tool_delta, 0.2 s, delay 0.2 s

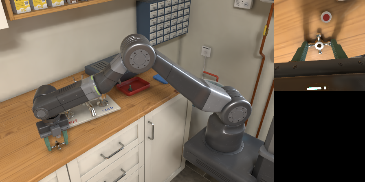R -331 692 731, 0 100 0, 85 0 53, 58. Camera 708, -1 52 85, 100 2 0

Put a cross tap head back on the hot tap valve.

R511506443500500493490
